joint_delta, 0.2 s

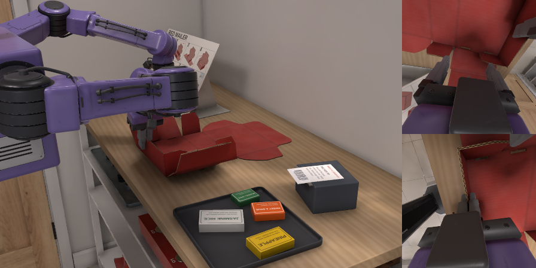R joints 85 6 78 85 -72 -73 15, 446 125 47, 3 27 -96, 100 -8 0, 7. L joints 105 37 63 85 -50 -88 -26, 567 201 108, 0 0 -100, -100 7 0, 88. Torso joints 796. Base. Camera -72 -1025 596, 49 78 -39, 84 -54 -3

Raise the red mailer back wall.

R498496500492506495491498 L450419530329528472432506 B500500500
